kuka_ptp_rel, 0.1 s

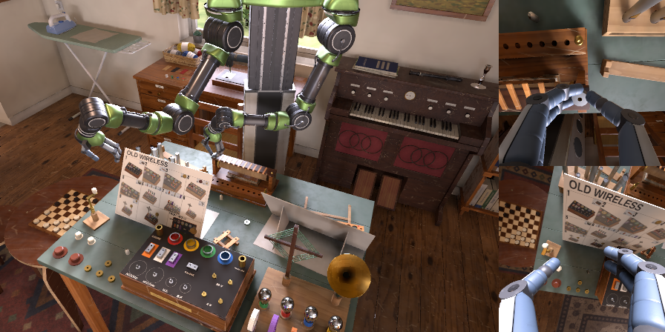R joints 45 38 85 -35 -108 -150, 418 -655 358, -24 17 -96, 11 98 14, 65, tips 0 -42 145, 12 40 146, -12 41 147. L joints -80 11 90 27 -73 134, 120 -277 138, 1 2 -100, -56 -82 -3, 9, tips 0 14 143, 12 -6 143, -12 -17 147. Torso joints 729. Base. Camera 1405 -210 1133, -77 6 -64, 5 100 3

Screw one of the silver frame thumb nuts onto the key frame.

R: GRIP(66.1)
L: GRIP(7.0)
L: SET_thumb({thumb_x 0.0, thumb_y 10.6, thumb_z 4.5})
L: SET_index({index_x 0.0, index_y -4.5, index_z 2.0})
L: SET_middle({middle_x 0.0, middle_y -10.2, middle_z 4.1})
